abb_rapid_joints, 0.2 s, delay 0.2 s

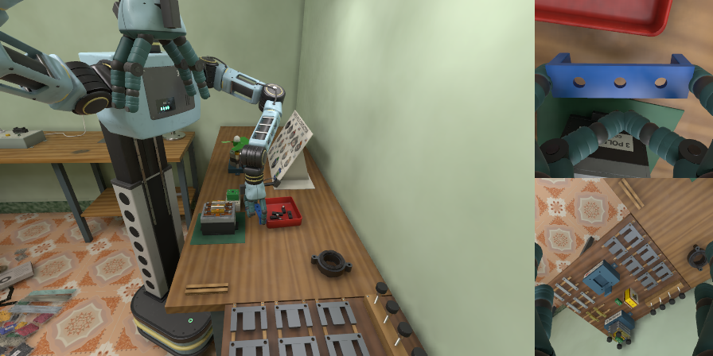R joints 135 61 -99 100 -62 115 144, 400 -299 507, 0 0 -100, 18 98 0, 112, tips 19 -66 131, 19 66 131, -19 66 132, -19 -66 131. L joints 74 17 -108 93 -108 68 35, 399 15 57, 1 0 -100, 68 -73 1, 82, tips 18 47 130, 19 -52 131, -19 -5 124, -19 5 124. Torso joints 790. Base. Camera 721 -604 582, -36 80 -48, 91 42 3
T_ROB_R: MoveAbsJ [135.0,61.4,-99.4,100.0,-62.4,115.4,143.6], vmax, fine, tool0;
T_ROB_R: g_MoveTo 111.7;
T_ROB_R: Set_thumb [18.7,-65.8,131.1];
T_ROB_R: Set_index [18.6,66.0,131.3];
T_ROB_R: Set_middle [-18.6,66.0,131.6];
T_ROB_R: Set_ring [-18.6,-66.1,131.5];
T_ROB_L: MoveAbsJ [74.2,17.0,-108.2,93.0,-108.2,68.5,34.8], vmax, fine, tool0;
T_ROB_L: g_MoveTo 82.2;
T_ROB_L: Set_thumb [18.5,46.7,130.3];
T_ROB_L: Set_index [18.6,-51.7,130.8];
T_ROB_L: Set_middle [-18.6,-4.7,123.7];
T_ROB_L: Set_ring [-18.6,4.9,124.0];
Set_torso [790.4];
Set_base [0.0,0.0,0.0];

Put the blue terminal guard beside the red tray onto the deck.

T_ROB_R: Set_thumb [18.7,-65.8,131.6];
T_ROB_R: Set_ring [-18.6,-65.5,131.3];
T_ROB_L: MoveAbsJ [74.8,17.2,-107.8,93.5,-107.5,69.3,34.6], vmax, fine, tool0;
T_ROB_L: g_MoveTo 67.2;
T_ROB_L: Set_thumb [18.5,0.4,117.9];
T_ROB_L: Set_index [18.6,16.6,104.9];
T_ROB_L: Set_middle [-18.6,21.3,104.0];
T_ROB_L: Set_ring [-18.6,-20.8,104.4];
